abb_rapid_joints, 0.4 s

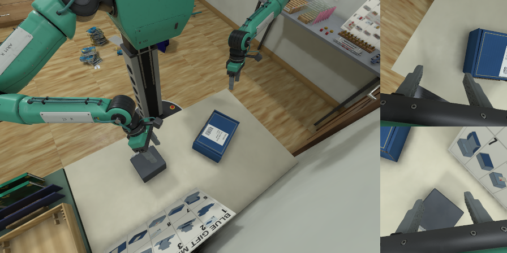R joints 35 65 -53 128 49 -67 6, 502 -274 1005, 43 18 -88, 74 -63 23, 70. L joints 78 61 -104 138 52 -77 104, 416 242 1003, 27 1 -96, 35 -93 9, 70. Torso joints 774. Base. Camera 749 -364 1613, -36 37 -86, 61 79 9
T_ROB_R: MoveAbsJ [35.2,65.5,-53.1,128.3,49.1,-67.3,6.2], vmax, fine, tool0;
T_ROB_R: g_MoveTo 69.9;
T_ROB_L: MoveAbsJ [78.2,61.4,-104.0,138.1,51.7,-76.6,104.2], vmax, fine, tool0;
T_ROB_L: g_MoveTo 70.0;
Set_torso [773.7];
Set_base [0.0,0.0,0.0];

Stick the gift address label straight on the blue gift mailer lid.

Stop;
